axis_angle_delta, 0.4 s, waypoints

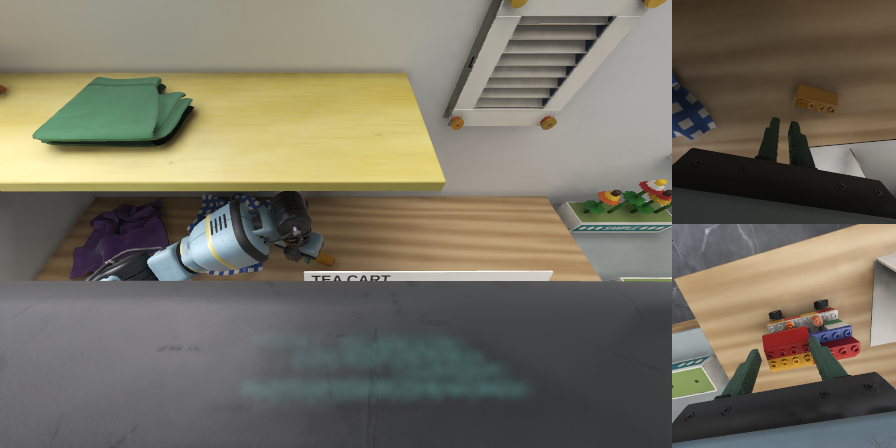R 189 -564 134, 0 0 -100, 0 100 0, 66. L 372 90 58, 0 0 -100, -34 -94 0, 14. Base. Head 0 57. Camera 115 0 625, 55 0 -84, 0 -100 0

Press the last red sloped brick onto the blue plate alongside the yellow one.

right position: 0.0 -0.1 0.1; rotation: -0.76 0.50 -0.42 0.1
left position: 0.0 -0.1 -0.1; rotation: 0.00 0.01 1.00 1.7; gripper: 1.4
base: 0.0 0.0 0.0
head: 0.1 -0.1
